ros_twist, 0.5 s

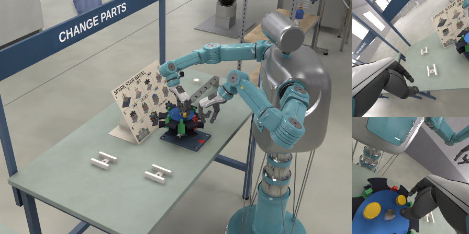R 492 -41 173, -2 5 -100, -59 81 5, 25, tips 15 19 125, 15 75 126, 6 43 74. L 402 300 347, 0 0 -100, -100 0 0, 6, tips 15 -32 124, 16 -62 125, 6 -44 74. Base. Camera 541 1841 1348, -1 -84 -54, -100 0 1

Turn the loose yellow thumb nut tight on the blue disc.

right_twist: {linear: {x: -0.019, y: -0.007, z: -0.016}, angular: {x: -0.04, y: -0.05, z: 1.33}}
right_gripper: {position: 0.018}
right_thumb: {thumb_x: -0.001, thumb_y: 0.003, thumb_z: 0.000}
right_index: {index_x: -0.001, index_y: 0.000, index_z: 0.000}
right_middle: {middle_x: 0.000, middle_y: 0.000, middle_z: 0.001}
left_twist: {linear: {x: 0.000, y: 0.000, z: 0.000}, angular: {x: 0.00, y: 0.00, z: 0.00}}
left_gripper: {position: 0.006}
left_thumb: {thumb_x: 0.000, thumb_y: 0.000, thumb_z: 0.000}
left_index: {index_x: 0.000, index_y: 0.000, index_z: 0.000}
left_middle: {middle_x: 0.000, middle_y: 0.000, middle_z: 0.000}
cmd_vel: {linear: {x: 0.000, y: 0.000}, angular: {z: -0.002}}
